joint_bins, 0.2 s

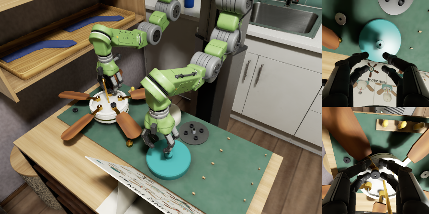R joints -17 0 56 61 111 159 15, 513 -62 110, 1 0 -100, -40 92 0, 16, tips 19 -16 146, 18 15 146, -18 19 147, -18 -19 148. L joints 18 6 61 50 111 158 33, 535 348 139, 0 0 -100, -50 87 0, 31, tips 19 23 146, 18 -24 147, -18 -23 146, -18 24 147. Torso joints 740. Base. Camera 812 760 786, -41 -59 -69, -81 59 -3

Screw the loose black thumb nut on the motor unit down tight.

125 134 113 142 113 145 189 35 128 126 129 128 129 129 128 128 128 128 127 128 128 128 128 128 128 128 128 63 128 128 128 128 128 128 128 128 128 128 128 128 128 128 128 128
